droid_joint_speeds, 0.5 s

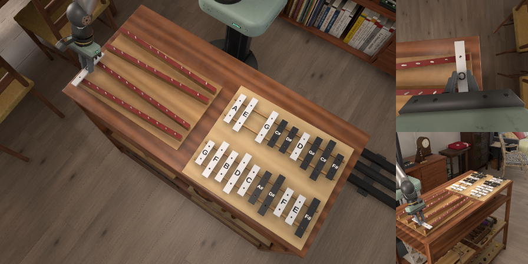R joints 40 44 27 88 -18 34 -11, 655 -211 928, 34 1 -94, 3 -100 0, 22. Torso joints 521. Base. Camera 900 503 1942, -26 -21 -94, -59 81 -2

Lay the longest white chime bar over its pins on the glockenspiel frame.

[-0.01, 0.03, -0.02, 0.01, -0.01, -0.04, 0.01, 0.88, 0.000, 0.000, 0.000, 0.000]
